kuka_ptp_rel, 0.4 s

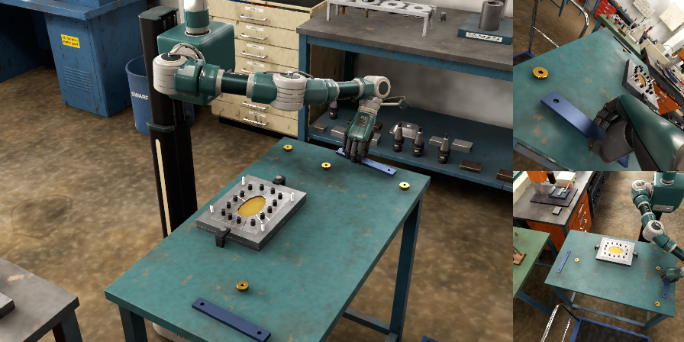R joints 84 -16 -102 44 -104 112 -28, 564 106 37, -1 0 -100, -5 -100 0, 24, tips 17 27 124, 20 66 125, 4 65 125, -13 63 121, -28 63 109. Torso joints 673. Base. Camera 1051 -1425 993, -42 74 -53, 88 48 -3

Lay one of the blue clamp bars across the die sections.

PTP_REL {A1 6.43, A2 14.00, A3 1.60, A4 25.22, A5 0.44, A6 1.11, A7 -1.18}
GRIP(9.0)
SET_thumb({thumb_x -1.4, thumb_y 0.0, thumb_z 1.1})
SET_index({index_x -0.4, index_y -1.0, index_z -0.2})
SET_ring({ring_x 0.6, ring_y 1.0, ring_z 1.1})
SET_torso({t1 -1.7})
